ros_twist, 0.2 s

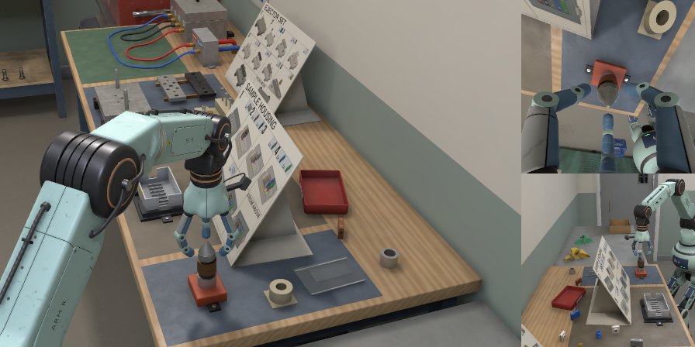R 552 112 978, -1 0 -100, -77 -64 0, 58, tips 0 -37 147, 32 18 147, -32 18 147. Base. Camera -272 -553 1784, 71 47 -52, 57 -82 3

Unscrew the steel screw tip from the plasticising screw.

twist: {linear: {x: -0.003, y: -0.001, z: -0.060}, angular: {x: 0.00, y: 0.00, z: 0.00}}
gripper: {position: 0.058}
thumb: {thumb_x: 0.000, thumb_y: 0.000, thumb_z: 0.000}
index: {index_x: 0.000, index_y: 0.000, index_z: 0.000}
middle: {middle_x: 0.000, middle_y: 0.000, middle_z: 0.000}
cmd_vel: {linear: {x: 0.000, y: 0.000}, angular: {z: 0.00}}
